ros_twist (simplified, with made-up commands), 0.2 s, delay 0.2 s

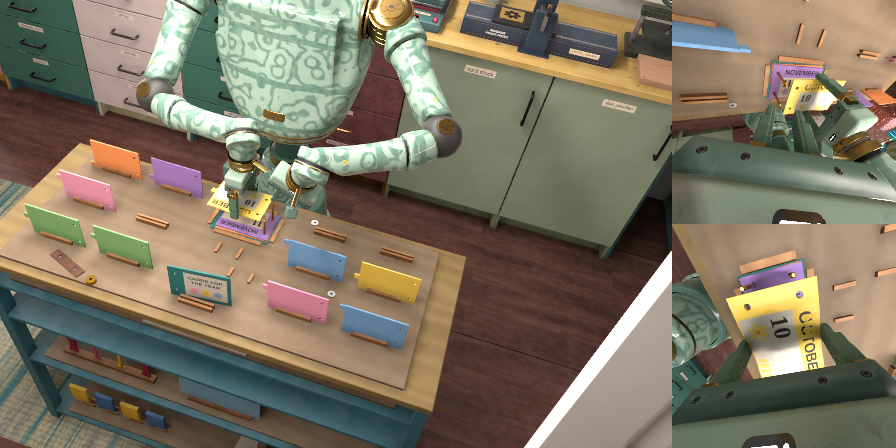R 336 -4 87, 0 -1 -100, 100 0 0, 94. L 376 114 169, -25 -41 -88, 0 -91 42, 24. Base. Camera 1346 463 1166, -68 -15 -72, -31 95 10

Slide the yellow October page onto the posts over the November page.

right_twist: {linear: {x: 0.000, y: 0.042, z: -0.003}, angular: {x: 0.03, y: 0.04, z: 0.04}}
right_gripper: {position: 0.094}
left_twist: {linear: {x: 0.000, y: 0.000, z: 0.000}, angular: {x: 0.00, y: 0.00, z: 0.00}}
left_gripper: {position: 0.024}
cmd_vel: {linear: {x: 0.000, y: 0.000}, angular: {z: 0.00}}
